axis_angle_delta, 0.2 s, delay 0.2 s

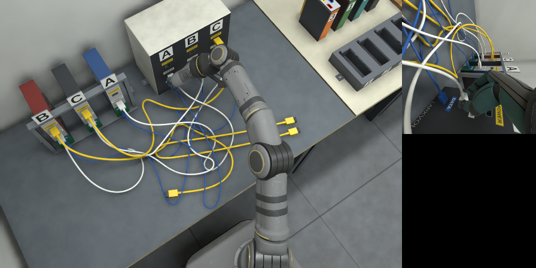R 651 -80 101, 60 4 -80, 0 100 5, 6, tips 14 25 104, 13 51 105, 6 38 52. Base. Camera 92 179 1127, 32 -21 -92, -55 -84 0

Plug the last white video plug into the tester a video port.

position: 0.8 -0.3 0.2; rotation: -0.20 -0.60 -0.77 0.3; gripper: 0.0; thumb: 0.3 3.4 -1.8; index: 0.7 -3.3 -2.0; middle: 0.0 0.0 0.0
base: 0.0 0.0 0.0
